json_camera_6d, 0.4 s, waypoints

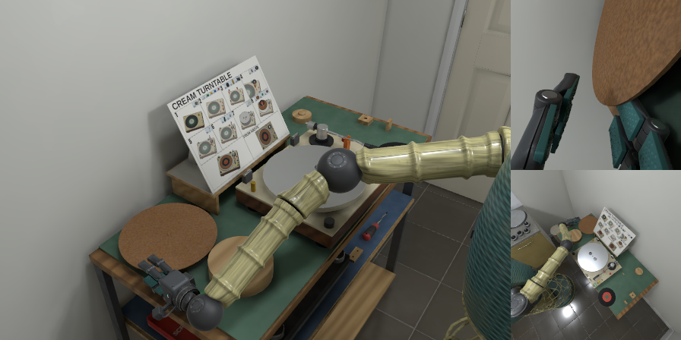R -278 271 1285, -69 -28 66, 13 86 50, 43. Base. Camera 1042, -1 -80 -60
{"arm": {"position": [-0.278, 0.271, 1.285], "rotation": [0.709, -0.433, 0.556, 0.128, 0.855, 0.502], "gripper": 0.043}, "base": [0.000, 0.000, 0.000]}

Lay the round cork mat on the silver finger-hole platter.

{"arm": {"position": [-0.282, 0.268, 1.291], "rotation": [0.706, -0.428, 0.564, 0.121, 0.858, 0.500], "gripper": 0.044}, "base": [0.000, 0.000, -0.001]}
